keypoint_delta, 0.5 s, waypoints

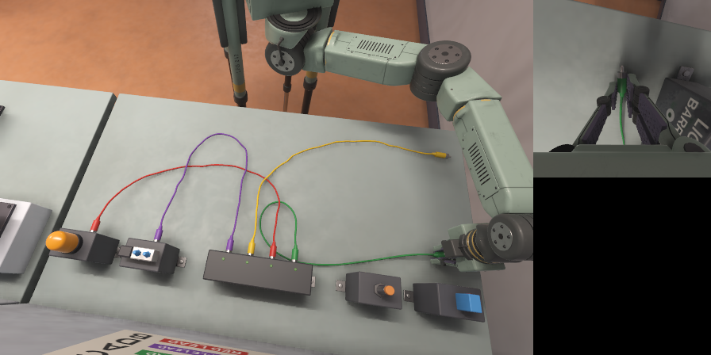R 403 645 67, 9 100 0, 3 0 -100, 14. Base. Camera 677, -1 93 38, 100 1 0

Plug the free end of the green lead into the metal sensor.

R477414540507501471485500504 B500500500
